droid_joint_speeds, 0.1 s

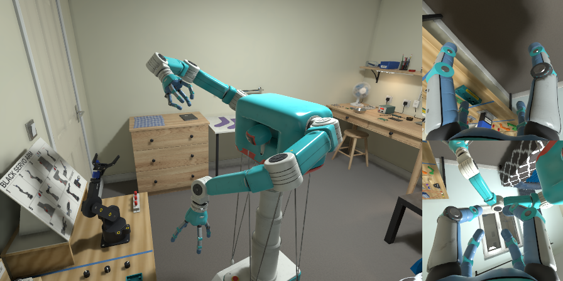R joints 116 53 -90 72 -14 75 83, 461 -53 1372, -22 76 -61, -65 35 67, 46, tips 0 -30 123, 29 0 123, 0 29 123, -29 0 123. L joints 79 35 -95 80 -104 57 -118, 546 141 903, 24 -3 -97, -97 9 -24, 126, tips 0 73 123, 73 0 123, 0 -73 123, -73 0 123. Torso joints 539. Base. Camera 855 811 1595, -47 -80 -38, -86 51 0

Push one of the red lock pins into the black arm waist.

[-0.61, 0.09, 0.29, 0.34, 0.91, -0.95, -1.28, 0.64, 0.000, 0.000, 0.000, 0.000, 0.000, 0.000, 0.000, 0.000, 0.000, 0.000, 0.000, 0.000, 0.01, 0.01, 0.01, 0.01, 0.01, 0.01, -0.01, 0.00, 0.000, 0.000, 0.000, 0.000, 0.000, 0.000, 0.000, 0.000, 0.000, 0.000, 0.000, 0.000, -0.008, 0.000, 0.000, 0.00]
